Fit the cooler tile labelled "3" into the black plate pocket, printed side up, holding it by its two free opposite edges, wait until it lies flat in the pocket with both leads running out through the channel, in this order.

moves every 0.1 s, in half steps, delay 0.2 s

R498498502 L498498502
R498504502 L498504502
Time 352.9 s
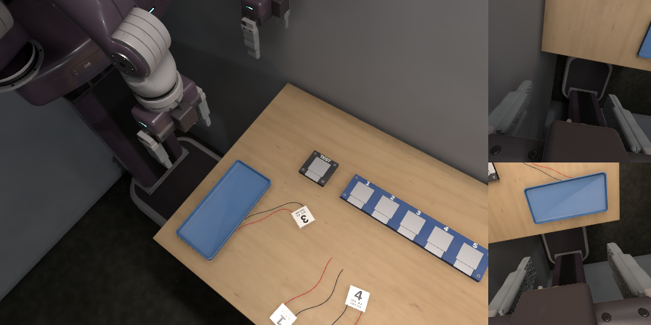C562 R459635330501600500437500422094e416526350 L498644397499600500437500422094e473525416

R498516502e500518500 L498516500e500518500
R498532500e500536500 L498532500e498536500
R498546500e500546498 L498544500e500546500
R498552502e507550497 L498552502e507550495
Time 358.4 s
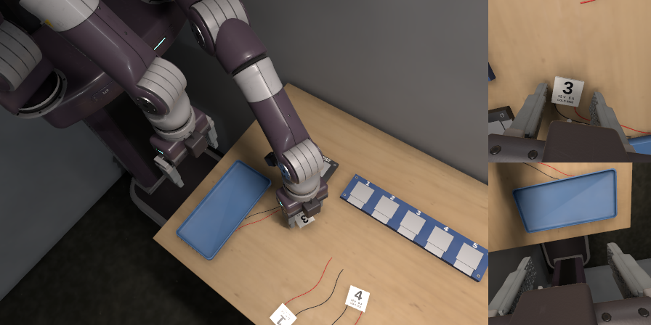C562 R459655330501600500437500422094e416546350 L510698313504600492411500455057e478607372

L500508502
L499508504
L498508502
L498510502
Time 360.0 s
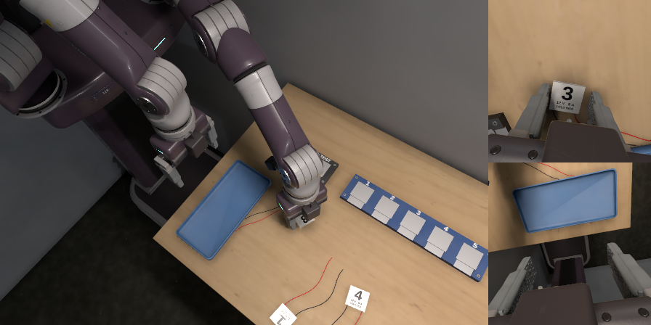C562 R459655330501600500437500422094e416546350 L510701313504600492411500455044e478612372

hold
hold
hold
L500484502500500500495
L500468502500498500500
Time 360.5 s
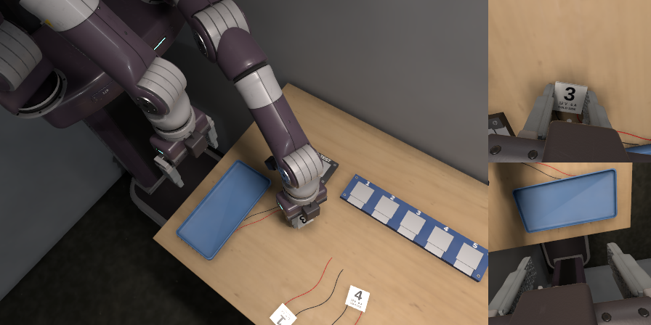C562 R459655330501600500437500422094e416546350 L510702313504600492411500455039e478612371

L499456504500488500500
L498450508500472500500
L500448512500452500500
L499446514500438500500
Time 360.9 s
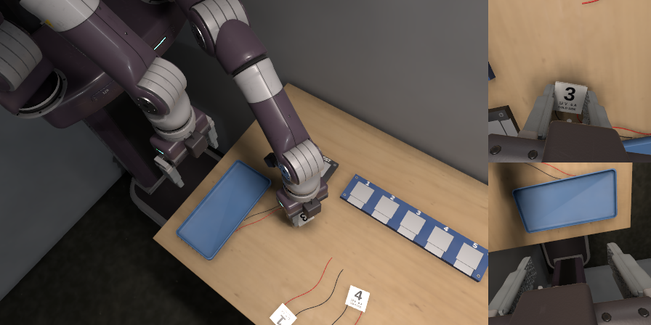C562 R459655330501600500437500422094e416546350 L510696313504600492412500452039e478606371

L500448522500432500500
L500454533500430500500
L500464541500428502500
L498474549502428502500
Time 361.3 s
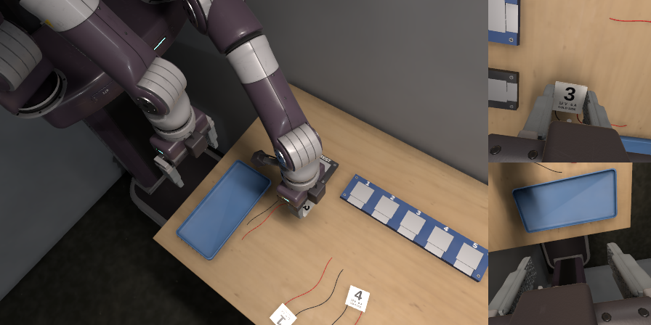C562 R459655330501600500437500422094e416546350 L511685316507600494440500420039e477594373

L500484553502430500500
L499494557500430500500
L501500557500430500500
L501504555500430500500
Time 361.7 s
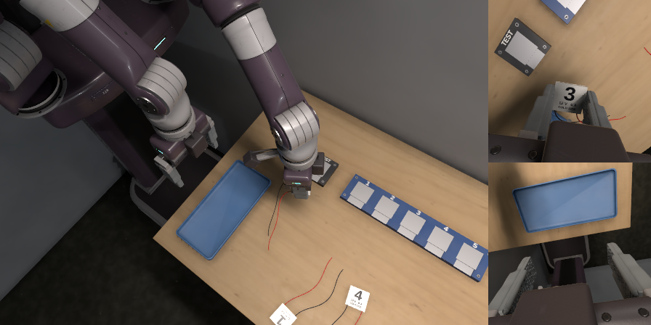C562 R459655330501600500437500422094e416546350 L511680327509600499495500400039e477582377

L504510554500428500500
L506516552500428502500
L511524545500430502500
L521530539500434500500
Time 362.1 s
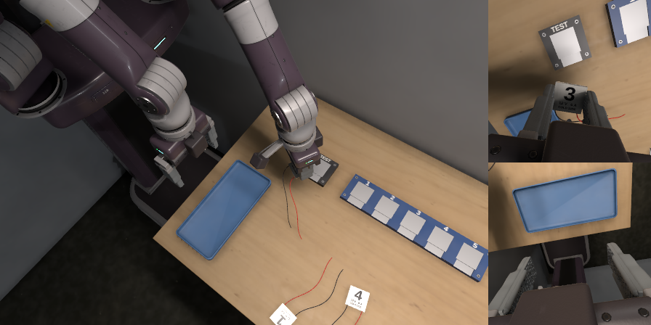C562 R459655330501600500437500422094e416546350 L511681337508600503541499409039e478579380

L531540529500458500500
L541546518500482500500
L541540510
L534528505
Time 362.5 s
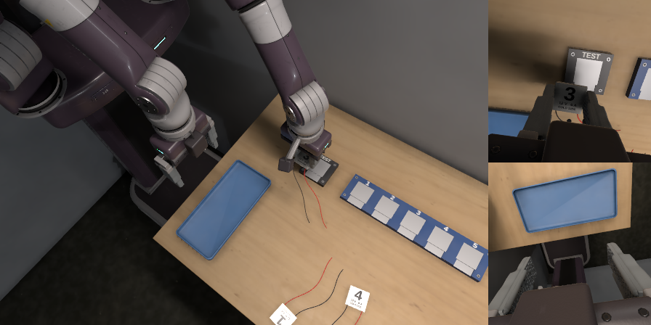C562 R459655330501600500437500422094e416546350 L517690346505600507577501436039e485586382

L522518500
L514510501
hold
L502498500
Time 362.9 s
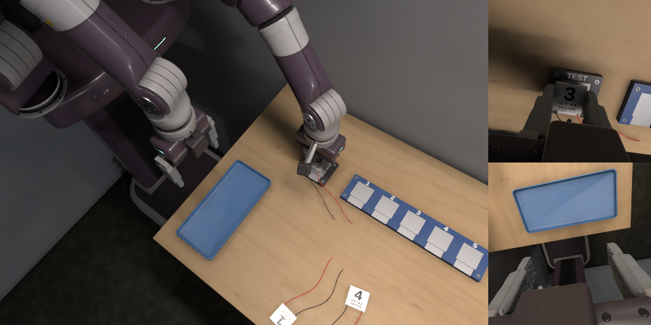C562 R459655330501600500437500422094e416546350 L524696346505600507578501437039e488592382

hold
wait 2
L496502497
L495504495
L495506495
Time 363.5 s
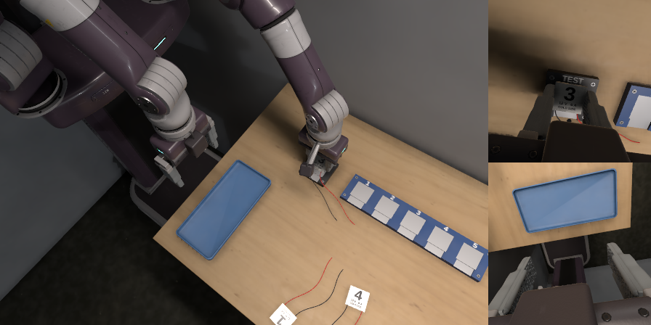C562 R459655330501600500437500422094e416546350 L525696346505600506577500437039e489593382

L496506497
L498506500
L498504500
L498502502
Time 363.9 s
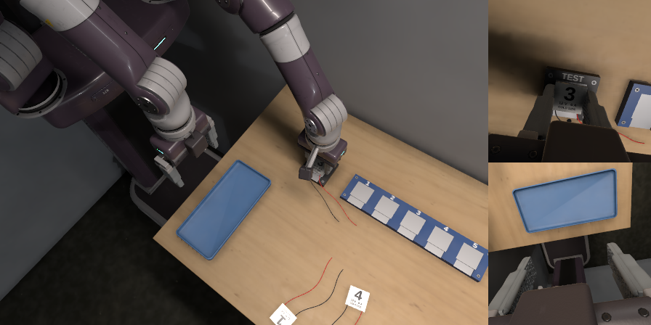C562 R459655330501600500437500422094e416546350 L524698345505600507577500437039e488595382

L498500502
L500502502
hold
L498498502
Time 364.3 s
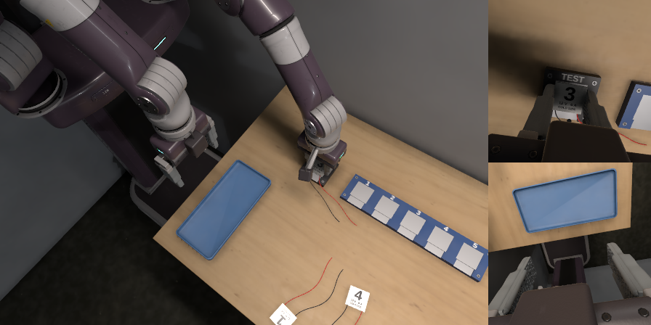C562 R459655330501600500437500422094e416546350 L524699345505600506577500437039e488596381

hold
hold
hold
hold
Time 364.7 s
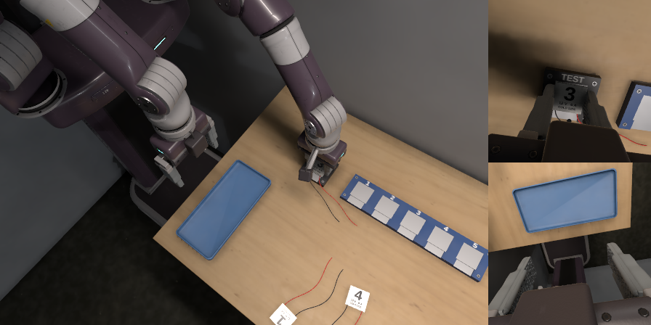C562 R459655330501600500437500422094e416546350 L524699345505600507577500437039e488595381

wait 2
L500498502
L500498502500498500510
L498498502500498500508
L498498502
hold
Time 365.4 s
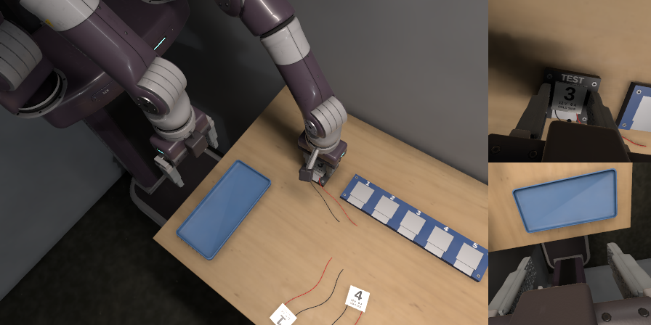C562 R459655330501600500437500422094e416546350 L524699345505600507578500437047e488596382

L500498502500500498523
hold
L498496502500500500520
hold
